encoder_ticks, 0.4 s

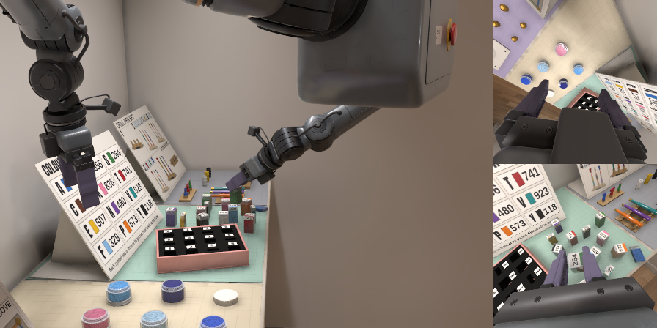R joints -5 67 -40 111 12 -36 -112, 479 -386 133, 79 -5 -61, -6 -100 0, 29. L joints 105 40 -118 107 -58 7 -141, 483 167 265, 5 -19 -98, 88 -46 14, 94. Torso joints 627. Base. Camera -216 836 533, 46 -85 -24, -88 -47 -1
1994,2811,1598,3315,2179,1638,774,29,3240,2498,703,3267,1392,2127,440,94,627,0,0,2048

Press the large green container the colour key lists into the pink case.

2005,2843,1574,3326,2118,1780,715,19,3240,2498,703,3267,1392,2127,440,94,627,0,0,2048
